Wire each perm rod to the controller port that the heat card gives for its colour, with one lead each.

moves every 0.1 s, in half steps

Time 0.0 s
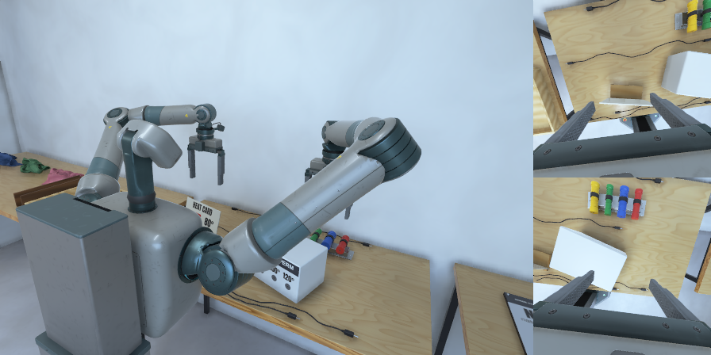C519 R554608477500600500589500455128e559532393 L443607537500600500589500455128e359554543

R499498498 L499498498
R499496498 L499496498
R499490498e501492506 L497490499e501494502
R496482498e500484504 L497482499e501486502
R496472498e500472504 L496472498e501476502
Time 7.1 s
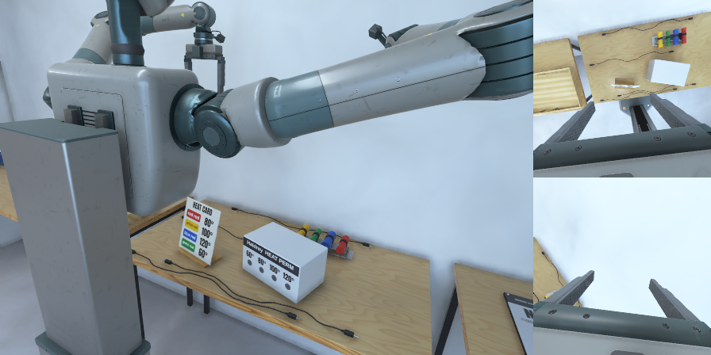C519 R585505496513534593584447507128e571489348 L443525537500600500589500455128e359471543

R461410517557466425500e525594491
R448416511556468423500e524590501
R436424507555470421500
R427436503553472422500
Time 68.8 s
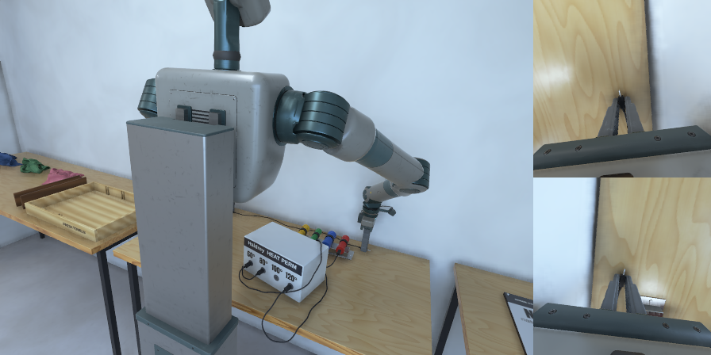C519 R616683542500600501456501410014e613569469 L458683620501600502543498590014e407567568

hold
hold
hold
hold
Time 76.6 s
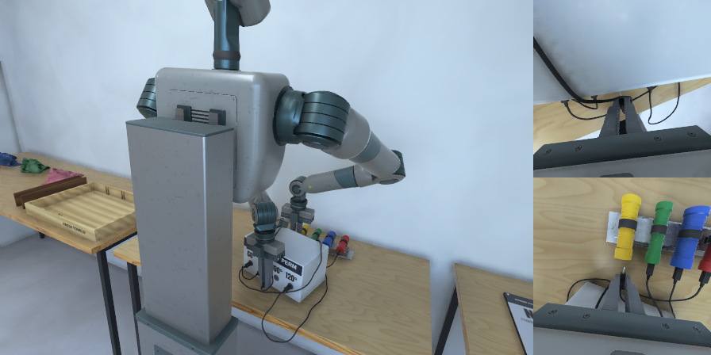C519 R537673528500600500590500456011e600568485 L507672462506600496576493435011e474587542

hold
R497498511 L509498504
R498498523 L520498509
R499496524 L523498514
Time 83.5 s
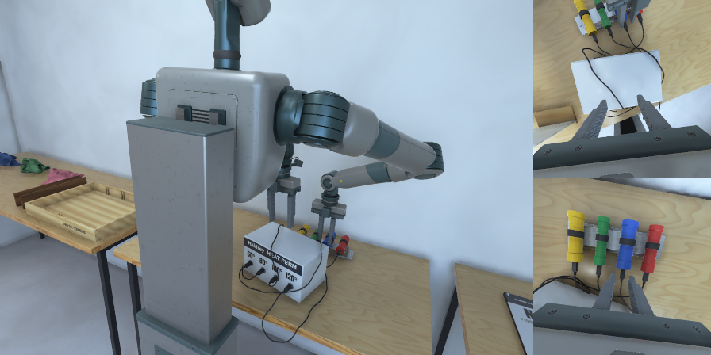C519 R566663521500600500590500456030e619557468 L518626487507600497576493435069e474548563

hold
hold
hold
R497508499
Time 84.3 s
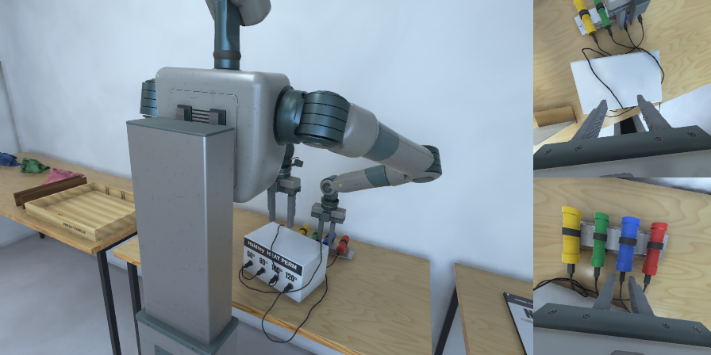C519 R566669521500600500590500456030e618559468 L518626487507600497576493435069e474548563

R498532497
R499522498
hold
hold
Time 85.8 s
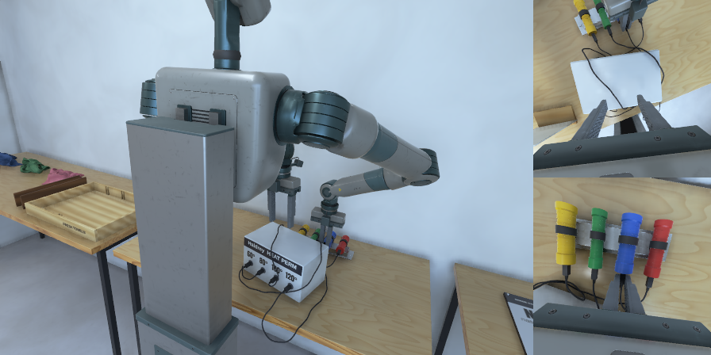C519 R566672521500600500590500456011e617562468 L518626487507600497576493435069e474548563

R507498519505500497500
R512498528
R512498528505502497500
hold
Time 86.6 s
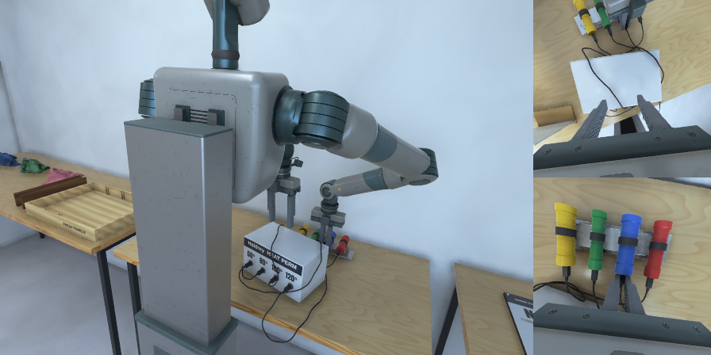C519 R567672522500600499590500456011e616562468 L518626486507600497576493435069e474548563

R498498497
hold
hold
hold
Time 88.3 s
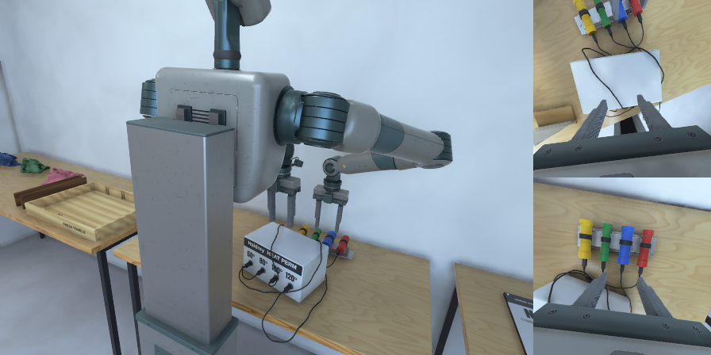C519 R567646521500600500590500456070e623547466 L518626487507600497576493435069e474548563

R498448497
hold
hold
hold
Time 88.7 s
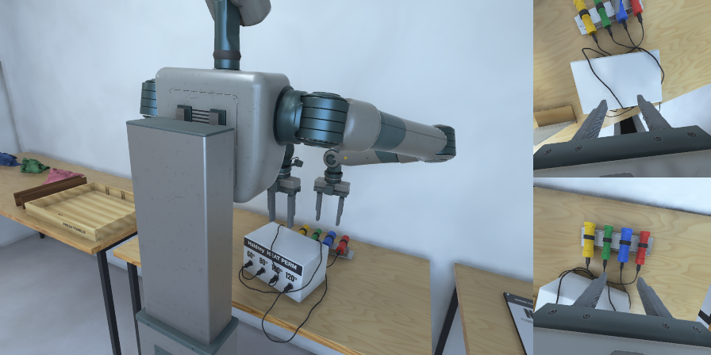C519 R567640521500600500590500456070e624543466 L518626487507600497576493435069e474548563

hold
hold
hold
hold
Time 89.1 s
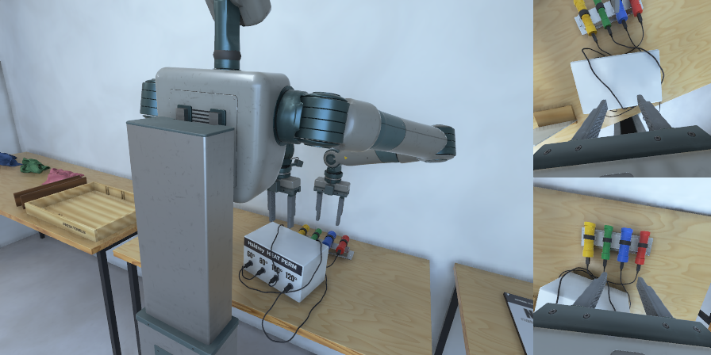C519 R567640521500600500590499456070e624543466 L518626487507600497576493435069e474548563

hold
hold
hold
hold
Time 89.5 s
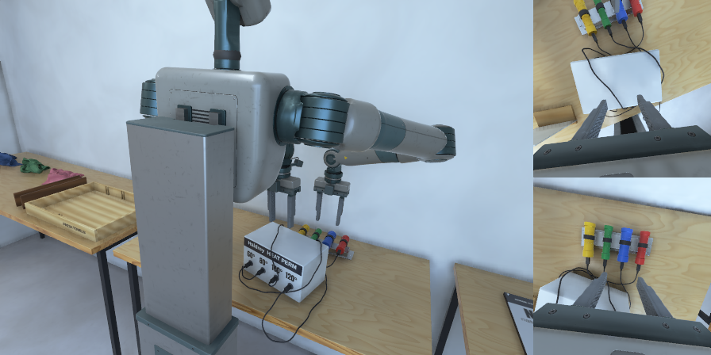C519 R567640521500600500590499456070e624543466 L518626487507600497576493435069e474548563

done
